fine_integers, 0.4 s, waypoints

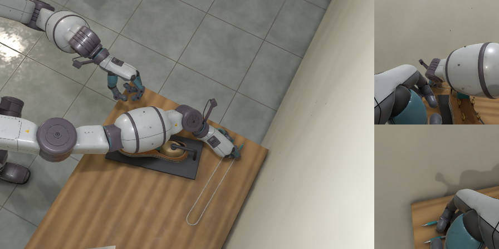R 1084 40 -1, 42 34 -84, 66 -75 3, 6, tips 26 39 132, 27 78 135, 8 54 93. L 692 73 149, 32 -57 -76, -95 -15 -29, 3, tips 24 -41 133, 27 -75 135, 8 -55 93. Base. Camera 935 -517 1613, -2 35 -94, 98 19 5
108402,3970,-121,-26751,-10164,-7886,638,2597,3932,13243,2651,7792,13548,844,5428,9334,69159,7268,14908,20072,-19028,9775,322,2422,-4131,13309,2680,-7534,13507,836,-5451,9313,0,0,0

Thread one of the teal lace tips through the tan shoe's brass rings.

108295,4084,-313,-26818,-10190,-7868,648,2184,3953,13397,2589,7592,13548,841,5368,9294,69352,7273,14818,20074,-19020,9757,340,2410,-4113,13316,2674,-7556,13517,831,-5455,9371,16,19,-5
